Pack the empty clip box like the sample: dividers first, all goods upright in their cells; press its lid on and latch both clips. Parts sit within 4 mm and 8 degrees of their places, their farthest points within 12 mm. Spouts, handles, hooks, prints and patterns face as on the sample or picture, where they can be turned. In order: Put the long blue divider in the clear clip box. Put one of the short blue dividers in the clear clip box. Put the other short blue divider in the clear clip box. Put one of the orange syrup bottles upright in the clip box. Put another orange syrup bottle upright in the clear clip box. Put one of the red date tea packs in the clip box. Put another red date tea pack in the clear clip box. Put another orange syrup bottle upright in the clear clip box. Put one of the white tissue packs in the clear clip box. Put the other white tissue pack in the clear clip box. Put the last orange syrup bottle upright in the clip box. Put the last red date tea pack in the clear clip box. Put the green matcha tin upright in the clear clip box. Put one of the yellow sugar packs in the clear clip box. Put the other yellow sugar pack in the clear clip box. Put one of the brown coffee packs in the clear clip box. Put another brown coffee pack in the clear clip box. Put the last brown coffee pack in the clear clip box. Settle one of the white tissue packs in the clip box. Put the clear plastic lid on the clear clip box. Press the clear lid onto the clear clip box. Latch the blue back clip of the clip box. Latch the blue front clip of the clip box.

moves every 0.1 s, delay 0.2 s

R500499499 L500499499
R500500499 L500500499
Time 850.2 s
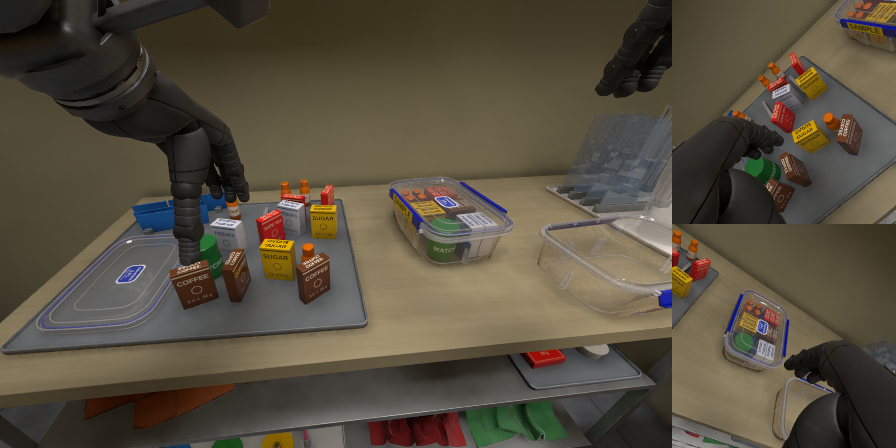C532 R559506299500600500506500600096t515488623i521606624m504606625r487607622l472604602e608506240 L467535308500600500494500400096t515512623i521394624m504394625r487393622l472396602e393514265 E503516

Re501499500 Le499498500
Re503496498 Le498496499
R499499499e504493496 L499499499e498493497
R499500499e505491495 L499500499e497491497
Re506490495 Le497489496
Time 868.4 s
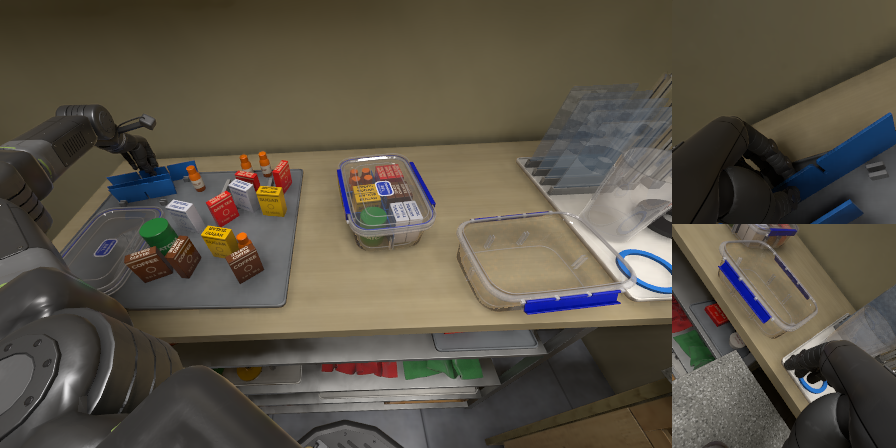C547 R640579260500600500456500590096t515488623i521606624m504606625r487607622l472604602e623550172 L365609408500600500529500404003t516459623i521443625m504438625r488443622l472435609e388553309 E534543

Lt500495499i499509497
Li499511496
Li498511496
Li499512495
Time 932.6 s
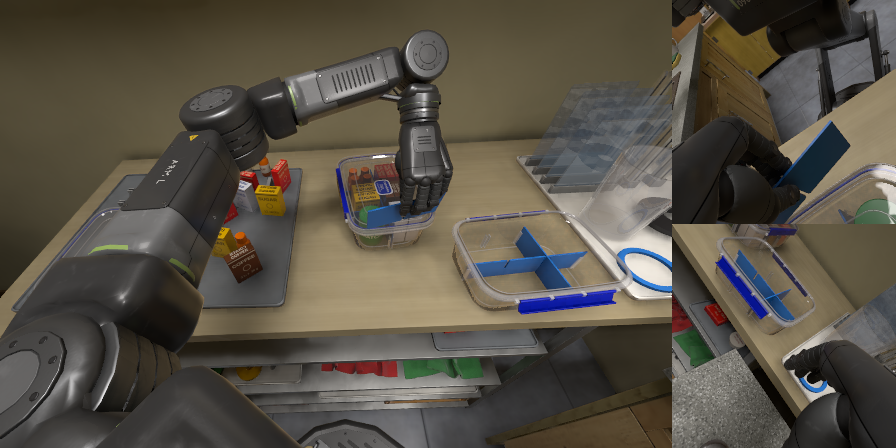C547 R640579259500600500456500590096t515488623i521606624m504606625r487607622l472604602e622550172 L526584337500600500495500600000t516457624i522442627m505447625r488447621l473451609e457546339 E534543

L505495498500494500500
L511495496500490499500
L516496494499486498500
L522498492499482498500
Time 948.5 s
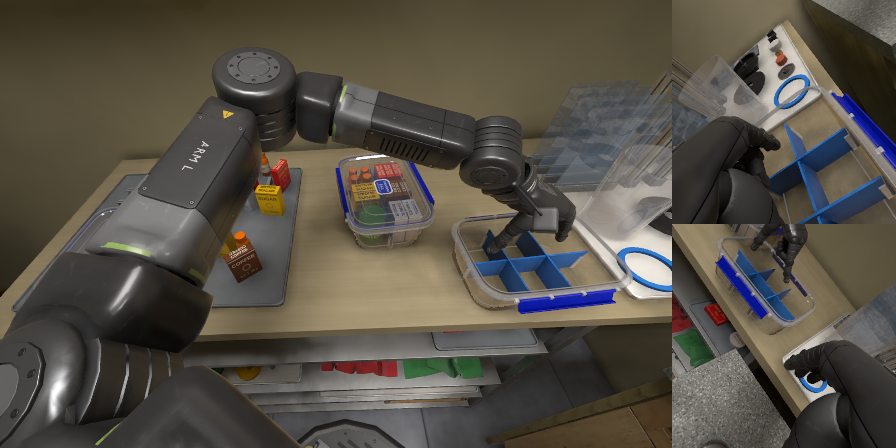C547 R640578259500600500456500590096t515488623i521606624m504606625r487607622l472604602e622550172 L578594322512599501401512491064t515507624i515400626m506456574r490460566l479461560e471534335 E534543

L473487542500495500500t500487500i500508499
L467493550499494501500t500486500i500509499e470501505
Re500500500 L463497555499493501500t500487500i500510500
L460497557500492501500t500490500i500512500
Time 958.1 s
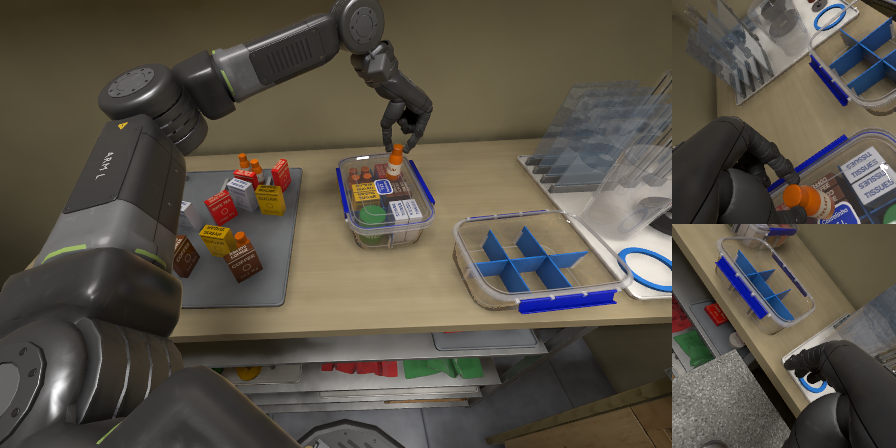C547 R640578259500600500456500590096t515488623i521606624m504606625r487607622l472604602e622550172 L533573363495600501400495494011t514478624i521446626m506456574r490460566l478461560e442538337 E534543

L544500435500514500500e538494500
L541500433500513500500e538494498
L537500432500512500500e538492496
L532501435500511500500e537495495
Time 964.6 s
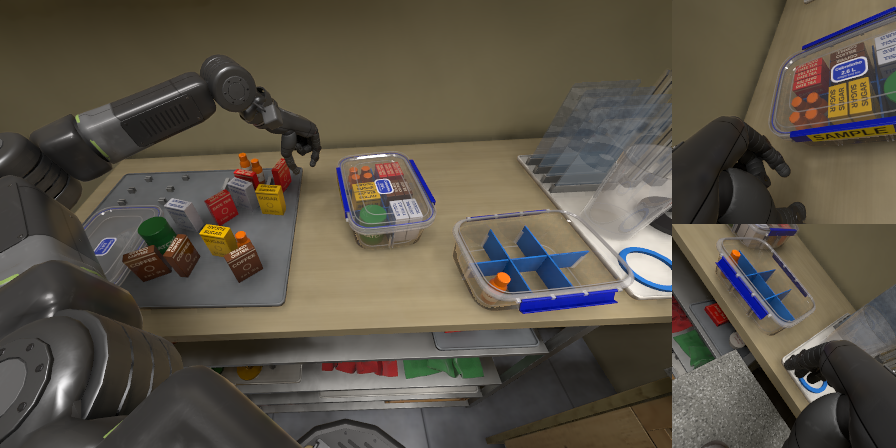C547 R640578259500600500456500590096t515488623i521606624m504606625r487607622l472604602e623550172 L471588379500600500424500435015t515474624i515432626m506457574r490460566l478461560e393549315 E534543

L443500542500483500500e496499497
L443501542500483501500e499498499
L445500541500484501500e502497503
L448503539501485501500e504498506
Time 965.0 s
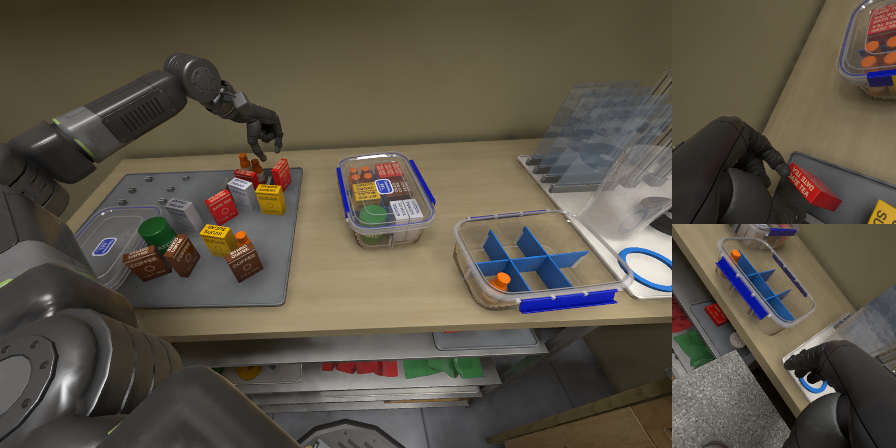C547 R640578259500600500456500590096t515488623i521606624m504606625r487607622l472604602e623550172 L450589396501600500440500420015t515474624i515432626m506457574r490460566l478461560e392550313 E534543

L456508533501487500500e505498507
L466514525501490500500
L480517515500494500500
L492516506
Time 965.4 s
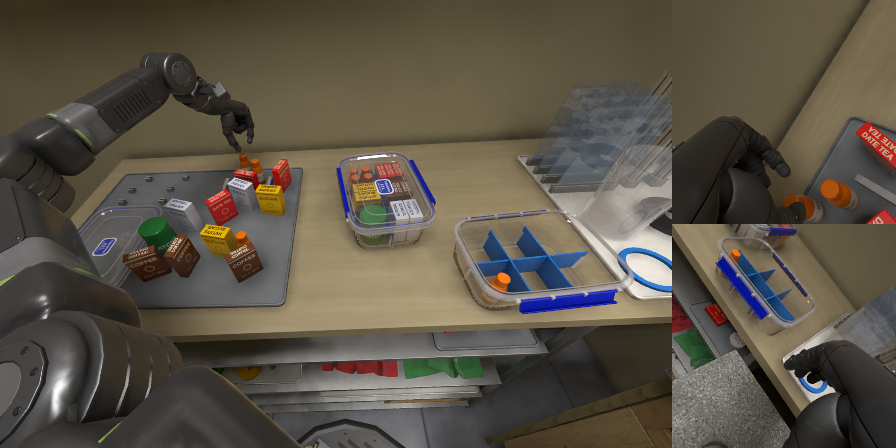C547 R640578259500600500456500590096t515488623i521606624m504606625r487607622l472604602e623550172 L432591409501600500455500411015t515474624i515432626m506457574r490460566l478461560e394549315 E534543

L499510501
L501504499501500501500
hold
hold
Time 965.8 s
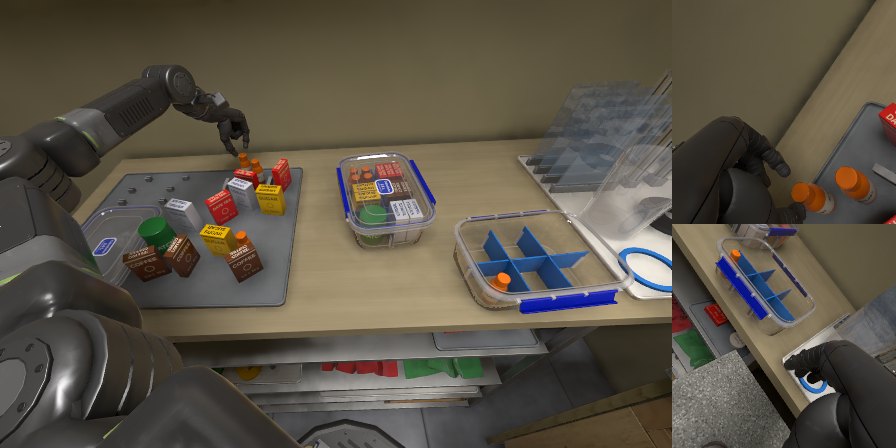C547 R640578259500600500456500590096t515488623i521606624m504606625r487607622l472604602e623550172 L430596411500600500457500410015t515474624i515432626m506457574r490460566l478461560e394550316 E534543

hold
hold
hold
L499499499
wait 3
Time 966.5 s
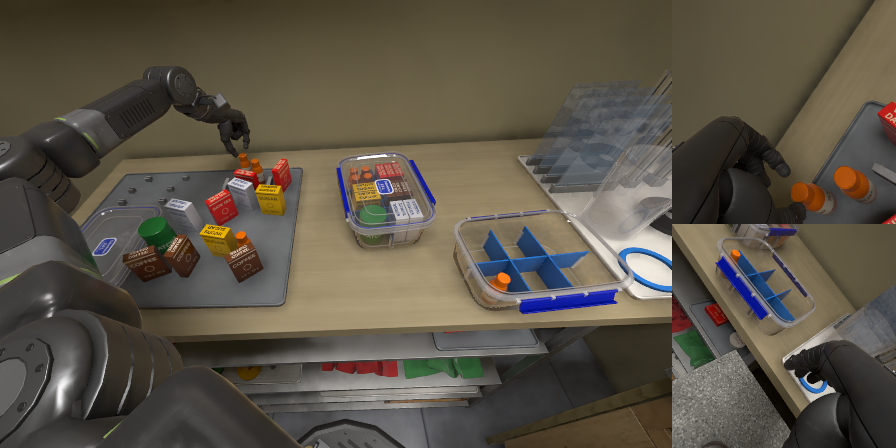C547 R640578259500600500456500590096t515488623i521606624m504606625r487607622l472604602e623550172 L430596410500600500457500410015t515474624i515432626m506457574r490460566l478461560e394550315 E534543

L501503499
L502508499
L502511499
L501510500
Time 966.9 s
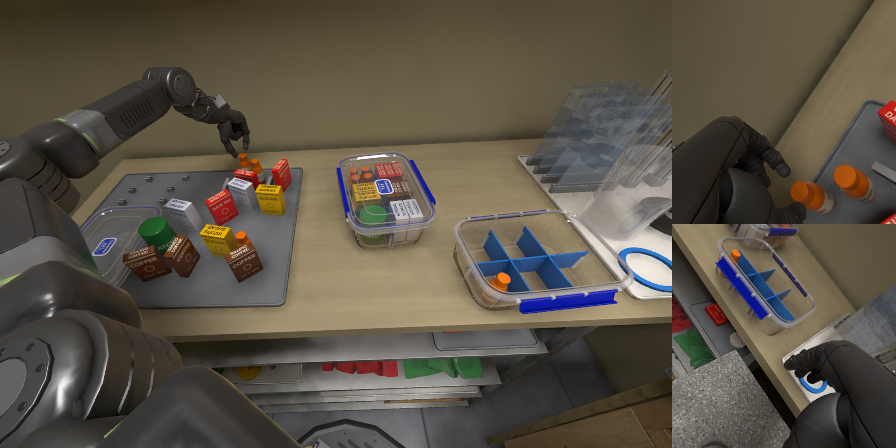C547 R640578259500600500456500590096t515488623i521606624m504606625r487607622l472604602e623550172 L430598410500600500457500410015t515474624i515432626m506457574r490460566l478461560e394550316 E534543

L500507500
hold
hold
hold
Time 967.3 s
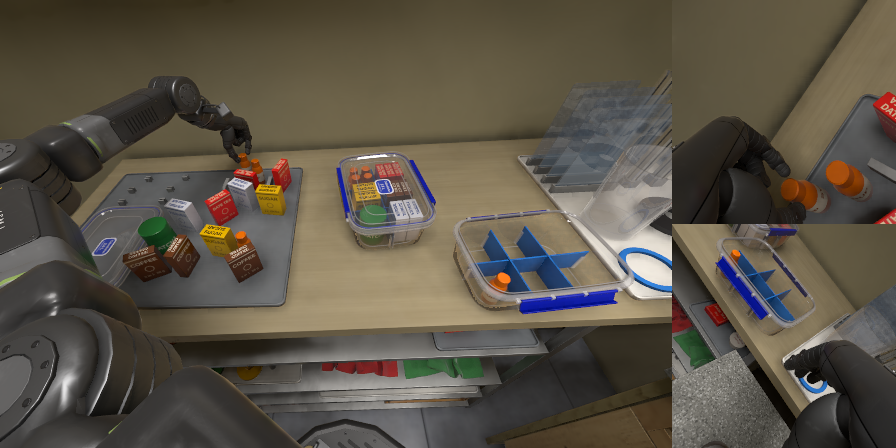C547 R640578259500600500456500590096t515488623i521606624m504606625r487607622l472604602e623550172 L430601410500600500457500410015t515474624i515432626m506457574r490460566l478461560e394550316 E534543

Li503506499
Li502503501
Li502504500
Li502504500
Li502504500
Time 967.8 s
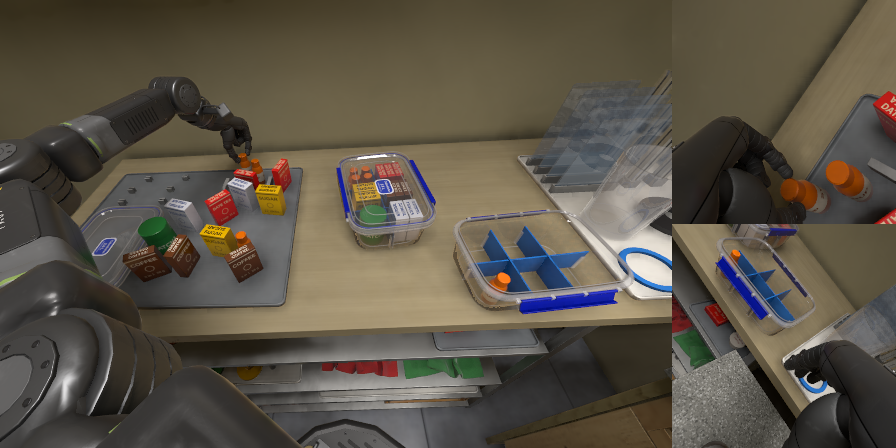C547 R640578259500600500456500590096t515488623i521606624m504606625r487607622l472604602e623550172 L430601411500600500457500410014t515475624i517435626m506457574r490460566l478461560e394551316 E534543

Li502504500
Li502504500
Li501504500
Li501505499
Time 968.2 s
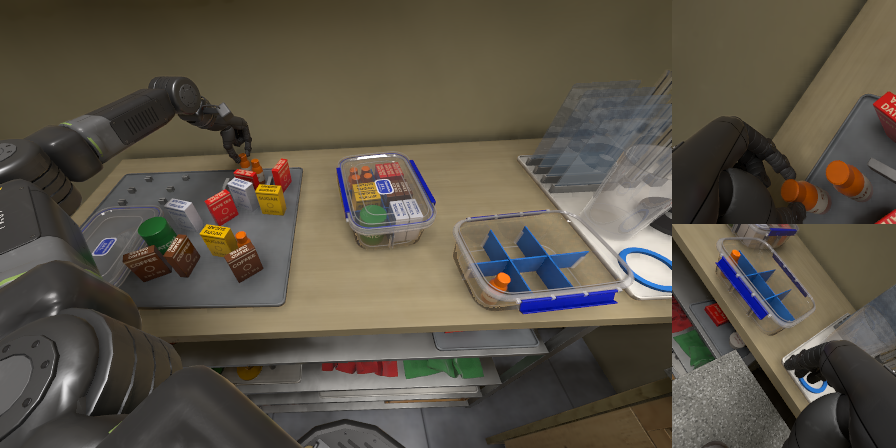C547 R640578259500600500456500590096t515488623i521606624m504606625r487607622l472604602e623550172 L430601411500600500457500410011t515475624i520440626m506457574r490460566l478461560e394551316 E534543

Li501505499
Li501507498
hold
Li500507498
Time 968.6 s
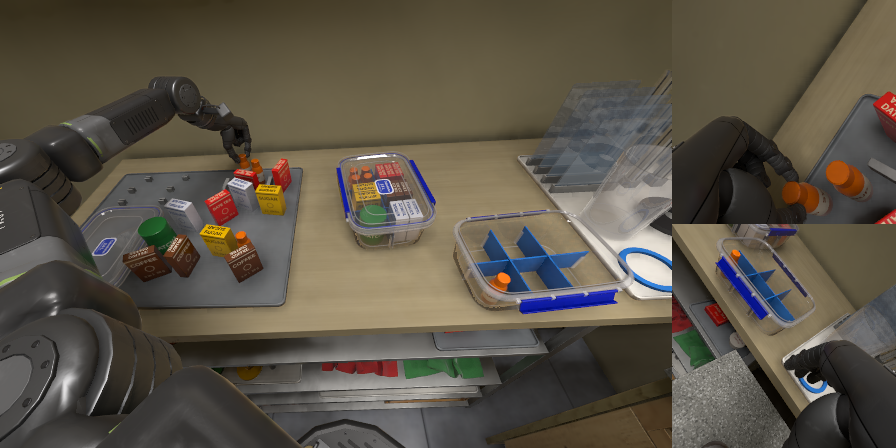C547 R640578259500600500456500590096t515488623i521606624m504606625r487607622l472604602e623550172 L430601411500600500457500410011t515476625i522444626m506457574r490460566l478461560e394551316 E534543

L500495499i499507498
L500488499
L500476499
L500464499
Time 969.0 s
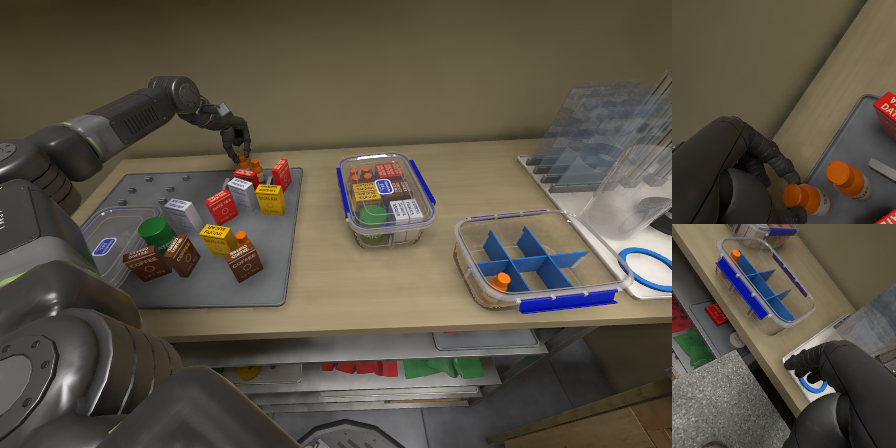C547 R640578259500600500456500590096t515488623i521606624m504606625r487607622l472604602e623550172 L430599410500600500457500410011t514478625i522447626m506457574r490460566l478461560e394550316 E534543

L501453499
L502447499
L511452492
L528463480
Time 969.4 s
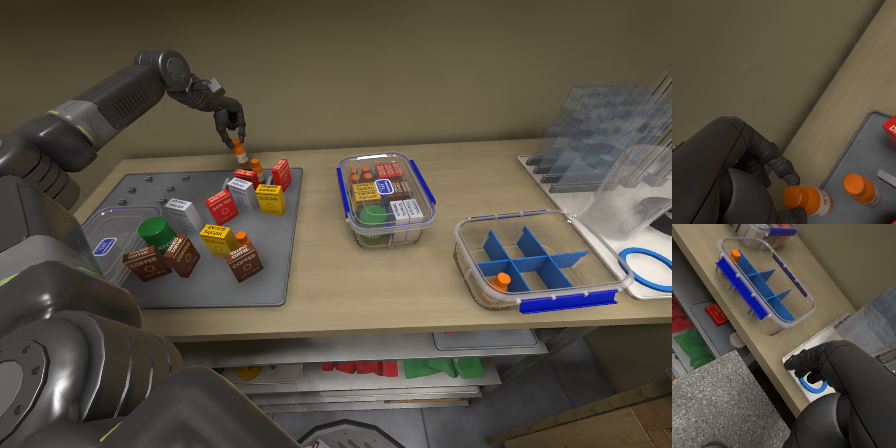C547 R640578259500600500456500590096t515488623i521606624m504606625r487607622l472604602e623550172 L430584410500600500457500410012t514478625i521447626m506457574r490460566l478461560e395548316 E534543

L545477468
L556488461499500501500
L561494458
L562497457498501500500e503495503
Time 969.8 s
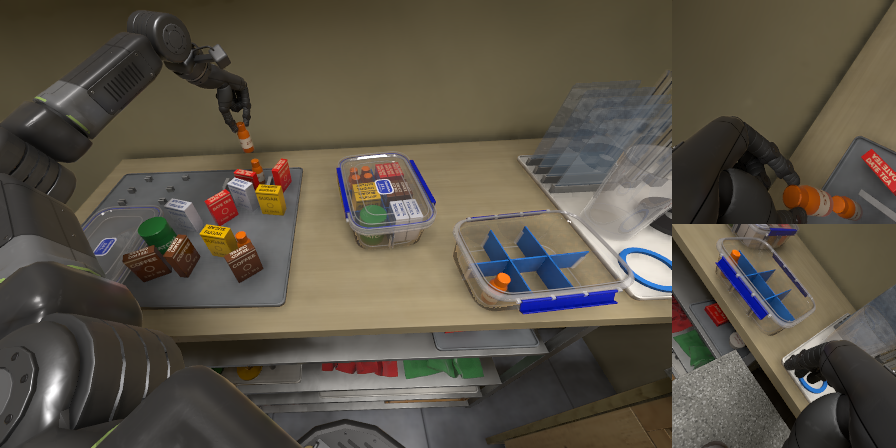C547 R640578259500600500456500590096t515488623i521606624m504606625r487607622l472604602e623550172 L444574401500600500457500410012t514478625i521447626m506457574r490460566l478461560e394547315 E534543

Re500497499 L562498457e507492506
L561498457499501500500
L561499457
L561497458499501500500
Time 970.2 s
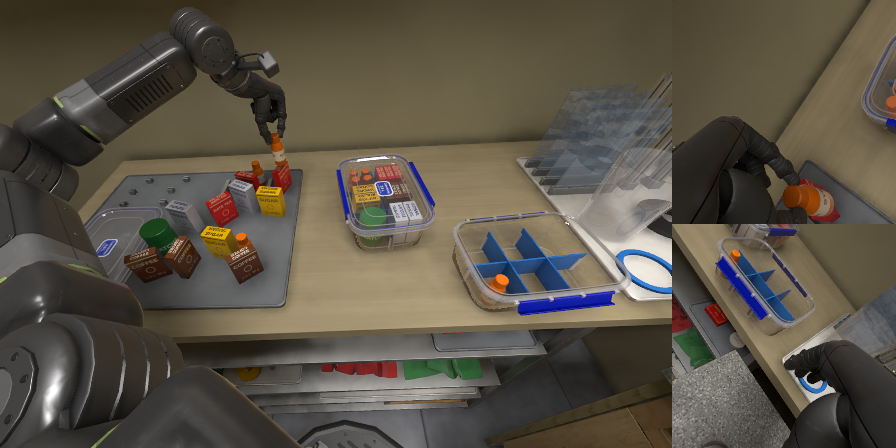C547 R640579260500600500456500590096t515488623i521606624m504606625r487607622l472604602e623550172 L468574385499600499456499410012t514478625i521447626m506457574r490460566l478461560e396546318 E534543

L561498458498501500500e528486519
L560498458
L560499458
L560498458499500500500
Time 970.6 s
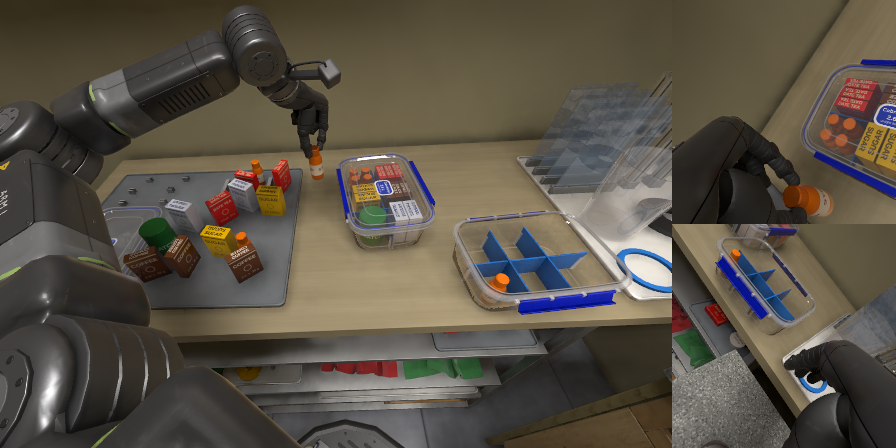C547 R640578259500600500456500590096t515488623i521606624m504606625r487607622l472604602e623550172 L490573368498600498455498410012t514478625i521447626m506457574r490460566l478461560e406540324 E534543

L560500458499501501500e550480521
L560500458
L560499458499501500500
L560499458
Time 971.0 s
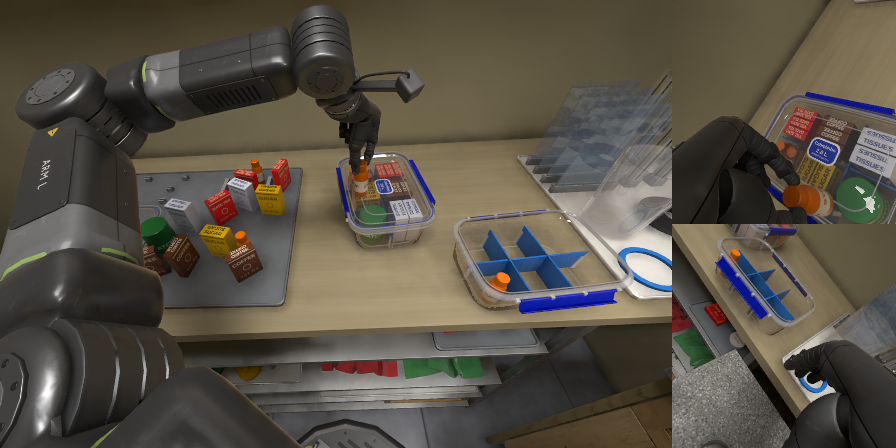C547 R640578259500600500456500590096t515488623i521606624m504606625r487607622l472604602e623550172 L513573353497600497455496411012t514478625i521447625m506457574r490460566l478461560e424534332 E534543

L560500457498500500500e566485508
L559501458e568484502
L560500457499501500500e571485496
L560500458e572490491
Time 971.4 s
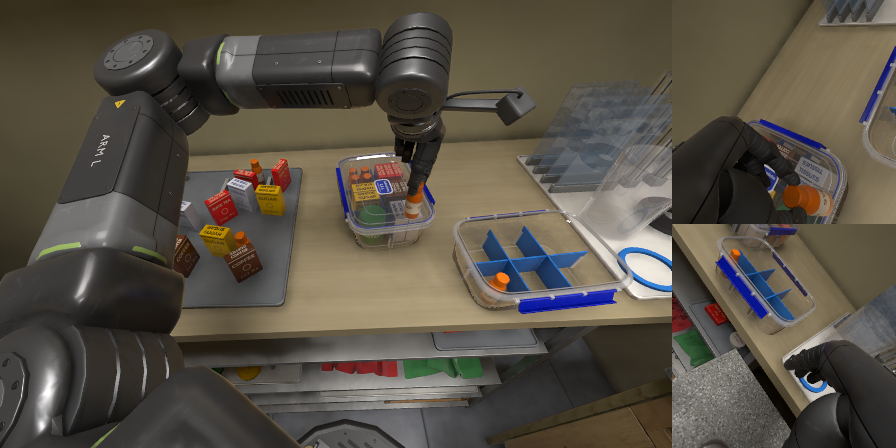C547 R640578259500600500456500590096t515488623i521606624m504606625r487607622l472604602e622550172 L536574336497600495455495411012t514478625i521447625m506457574r490460566l478461560e449528336 E534543

L558500458e569492486
L557501459499501500500
L551505463
L544510469
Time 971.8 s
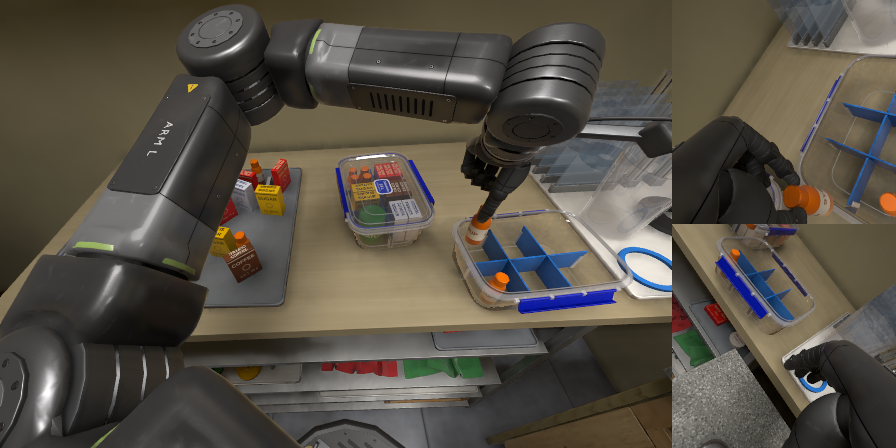C547 R640578259500600500456500590096t515488623i521606624m504606625r487607622l472604602e622550172 L558574320496600495454494412012t514478625i521447625m506457574r490460566l478461560e474524331 E534543

L530514478
L514517488
L503514497
hold
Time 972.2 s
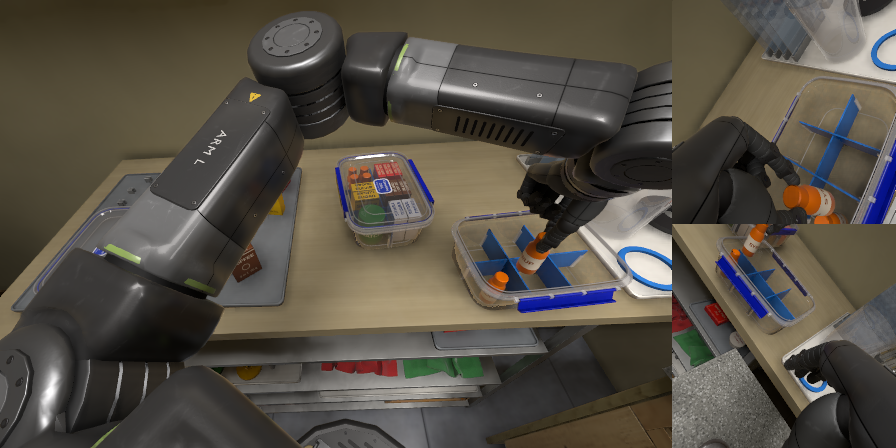C547 R639578259500600500456500590096t515488623i521606624m504606625r487607622l472604602e622550172 L571579311496600494454493412012t514478625i521447625m506457574r490460566l478461560e489527326 E534543

hold
hold
hold
hold
hold
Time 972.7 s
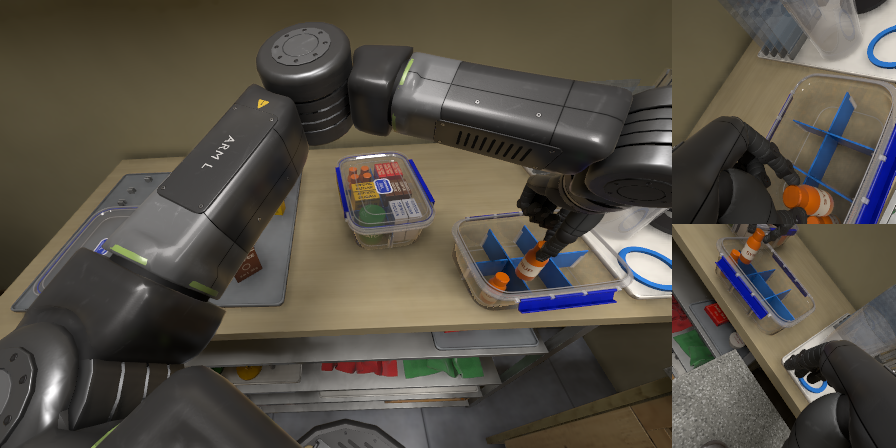C547 R639578259500600500456500590096t515488623i521606624m504606625r487607622l472604602e622550172 L572581311496600495453493412012t514478625i521447625m506457574r490460566l478461560e489528326 E534543

L497499500
hold
L497499500
hold
hold
